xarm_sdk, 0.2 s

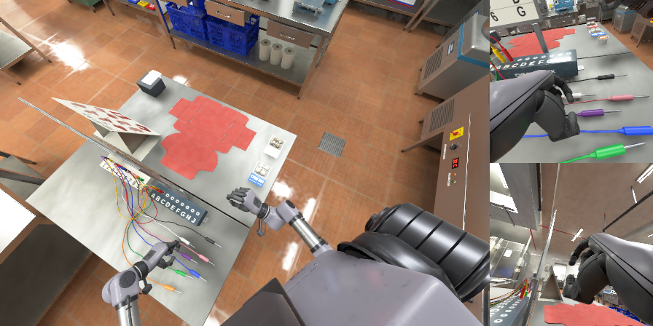R 333 -35 175, 73 63 -28, 44 -10 89, 8, tips 15 30 108, 22 63 109, 5 43 74, -11 40 66, -27 38 60. L 285 285 34, -34 -26 -90, -70 71 6, 9, tips 15 -30 108, 22 -63 110, 5 -44 74, -11 -40 66, -27 -38 59. Base. Head -34 69. Camera 206 -32 861, 30 -20 -93, -57 -82 0
right.set_servo_cartesian([333.3, -34.6, 174.9, 107.6, -20.5, 124.4])
right.set_gripper_position(71)
right.move_thumb(15.3, 30.2, 108.1)
right.move_index(22.3, 63.0, 109.4)
right.move_middle(5.0, 43.5, 74.3)
right.move_ring(-11.3, 40.0, 66.0)
right.move_little(-27.0, 37.6, 59.6)
left.set_servo_cartesian([284.5, 284.6, 34.1, 176.4, -25.3, -134.0])
left.set_gripper_position(76)
left.move_thumb(15.1, -29.7, 107.9)
left.move_index(22.3, -63.0, 109.6)
left.move_middle(5.0, -43.6, 74.4)
left.move_ring(-11.3, -40.4, 65.7)
left.move_little(-27.1, -37.7, 59.1)
base.move(0.0, 0.0, 0.0)
head.move(-34.4, 68.8)

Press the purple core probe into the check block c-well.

right.set_servo_cartesian([333.3, -34.5, 174.8, 107.6, -20.5, 124.5])
right.set_gripper_position(73)
right.move_thumb(15.1, 30.1, 107.7)
right.move_index(22.1, 63.1, 109.5)
right.move_middle(5.0, 43.5, 74.4)
right.move_ring(-11.6, 40.8, 65.6)
right.move_little(-27.5, 38.3, 59.0)
left.set_servo_cartesian([284.3, 285.4, 30.2, 176.4, -25.0, -134.1])
left.set_gripper_position(77)
left.move_thumb(15.2, -29.8, 107.9)
left.move_index(22.3, -62.4, 109.4)
left.move_middle(5.0, -43.4, 73.7)
left.move_ring(-11.4, -40.3, 65.6)
left.move_little(-27.1, -37.7, 59.2)
base.move(0.2, 0.1, 0.0)
